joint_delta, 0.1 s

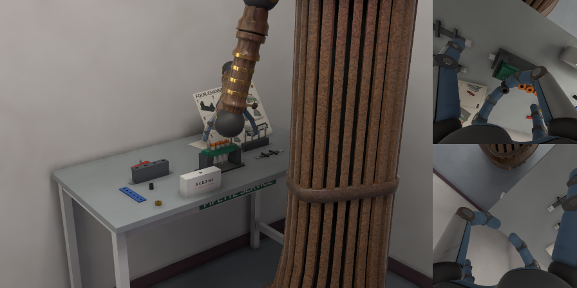R joints 59 -12 -57 120 -11 -113 -32, 471 -205 169, 0 -1 -100, 91 42 0, 32, tips 0 -25 163, 146 0 157, 0 26 163, -146 0 157. L joints -63 -18 52 120 14 -109 22, 449 247 144, 0 1 -100, -100 -8 0, 12, tips 0 16 162, 116 0 177, 0 -16 162, -115 0 177. Torso joints 590. Base. Camera -1631 800 909, 91 -21 -35, -23 -97 -1

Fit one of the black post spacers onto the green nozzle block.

R500500500500500500500501t500500500i499500500m500500500r499500500 L503496493495501509503488t500496497i500500500m500509494r500500500 B500500500
